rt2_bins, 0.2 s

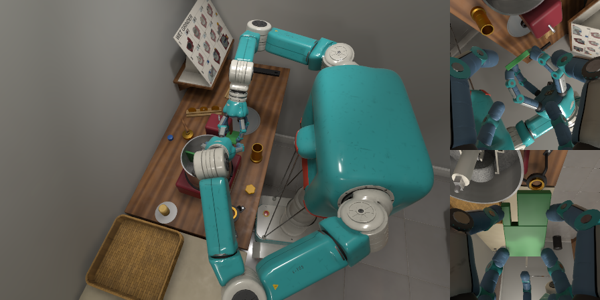R 379 -24 1190, 9 53 -84, -63 69 36, 58, tips 0 -36 123, 37 0 123, 0 35 123, -35 0 123. L 394 59 1253, 0 -71 -71, 100 0 -1, 73, tips 0 43 123, 43 0 123, 0 -43 123, -43 0 123. Base. Camera 305 456 1885, 11 -51 -85, -99 -13 -5

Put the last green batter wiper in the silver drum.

0 133 140 136 158 129 146 168 128 128 128 128 128 128 128 128 128 128 128 128 128 128 128 128 128 128 108 128 128 128 128 128 128 128 128 128 128 128 128 128 128 128
